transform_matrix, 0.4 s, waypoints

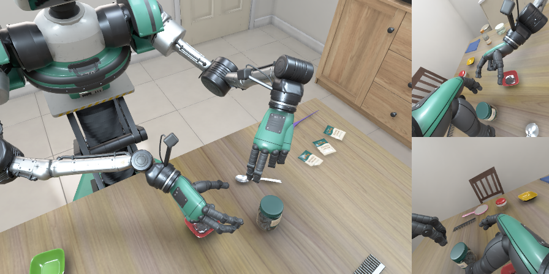R 656 160 134, 28 85 -44, 95 -31 -1, 87, tips 14 -4 124, 23 98 125, 7 98 125, -10 40 66, -22 39 59. L 623 264 190, -1 0 -100, -59 81 1, 83, tips 15 2 124, 24 -95 125, 7 -96 125, -10 -40 66, -21 -39 59. Camera 948 -73 737, -60 35 -72, 50 86 0
right matrix: 0.144 0.949 0.279 0.656 0.419 -0.314 0.852 0.160 0.897 -0.006 -0.443 0.134; gripper: 0.087; thumb: 0.014 -0.004 0.124; index: 0.023 0.098 0.125; middle: 0.007 0.098 0.125; ring: -0.010 0.040 0.066; little: -0.022 0.039 0.059
left matrix: -0.806 -0.592 -0.014 0.623 -0.592 0.806 0.005 0.264 0.008 0.012 -1.000 0.190; gripper: 0.083; thumb: 0.015 0.002 0.124; index: 0.024 -0.095 0.125; middle: 0.007 -0.096 0.125; ring: -0.010 -0.040 0.066; little: -0.021 -0.039 0.059

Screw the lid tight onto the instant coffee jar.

right matrix: 0.142 0.951 0.276 0.656 0.419 -0.311 0.853 0.159 0.897 -0.006 -0.442 0.136; gripper: 0.088; thumb: 0.015 -0.004 0.124; index: 0.023 0.097 0.126; middle: 0.007 0.099 0.125; little: -0.021 0.039 0.059
left index: 0.024 -0.096 0.125; middle: 0.006 -0.095 0.125; little: -0.021 -0.039 0.058
